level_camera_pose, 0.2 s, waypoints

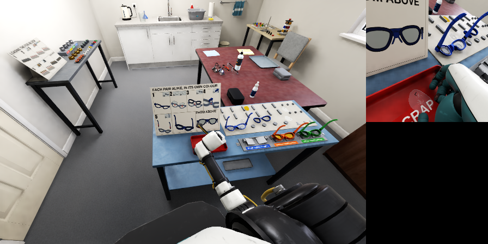R 173 700 483, -16 97 20, 75 -2 66, 28, tips 16 17 107, 16 75 107, 6 43 74, -10 40 66, -22 39 60. Base. Head -23 47. Camera 714, 0 73 68, 100 0 0
R543675371484597520575498566028t500500500i500500500m500500500r500500500l500500500 B500500500 E500500

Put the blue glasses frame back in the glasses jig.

R544663370487597518571496570027t501502500i500500501l500500499 B499499500
